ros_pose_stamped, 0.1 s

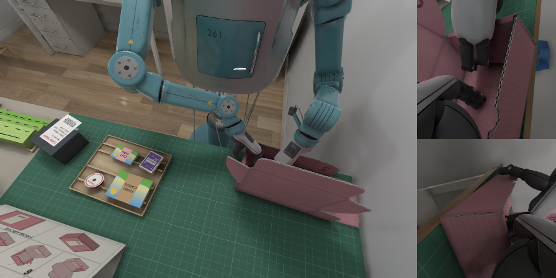R 423 109 29, 56 -9 -83, 16 99 0, 41, tips 15 23 124, 21 76 125, 4 82 125. L 392 249 30, -8 29 -95, -73 63 26, 96, tips 16 8 122, 21 -107 124, 3 -106 125. Base. Camera 688 26 630, -51 -7 -86, -16 99 1
right_pose: {position: {x: 0.4230, y: 0.1091, z: 0.0288}, orientation: {x: 0.078, y: 0.952, z: -0.023, w: 0.294}}
right_gripper: {position: 0.0407}
right_thumb: {thumb_x: 0.0152, thumb_y: 0.0232, thumb_z: 0.1239}
right_index: {index_x: 0.0214, index_y: 0.0763, index_z: 0.1251}
right_middle: {middle_x: 0.0039, middle_y: 0.0816, middle_z: 0.1248}
left_pose: {position: {x: 0.3917, y: 0.2485, z: 0.0303}, orientation: {x: -0.400, y: 0.904, z: 0.152, w: 0.024}}
left_gripper: {position: 0.0960}
left_thumb: {thumb_x: 0.0156, thumb_y: 0.0084, thumb_z: 0.1224}
left_index: {index_x: 0.0210, index_y: -0.1067, index_z: 0.1238}
left_middle: {middle_x: 0.0034, middle_y: -0.1061, middle_z: 0.1248}
base: {forward: 0.0000, left: 0.0000, turn_left: 0.000}

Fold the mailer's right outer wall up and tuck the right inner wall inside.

right_pose: {position: {x: 0.4258, y: 0.1069, z: 0.0289}, orientation: {x: 0.077, y: 0.941, z: -0.027, w: 0.329}}
right_gripper: {position: 0.0302}
right_thumb: {thumb_x: 0.0162, thumb_y: 0.0287, thumb_z: 0.1230}
right_index: {index_x: 0.0204, index_y: 0.0684, index_z: 0.1241}
right_middle: {middle_x: 0.0039, middle_y: 0.0782, middle_z: 0.1248}
left_pose: {position: {x: 0.3885, y: 0.2519, z: 0.0189}, orientation: {x: -0.399, y: 0.900, z: 0.173, w: 0.006}}
left_gripper: {position: 0.0948}
left_thumb: {thumb_x: 0.0162, thumb_y: 0.0078, thumb_z: 0.1219}
left_index: {index_x: 0.0207, index_y: -0.1055, index_z: 0.1243}
left_middle: {middle_x: 0.0043, middle_y: -0.1038, middle_z: 0.1267}
base: {forward: -0.0001, left: 0.0000, turn_left: 0.000}
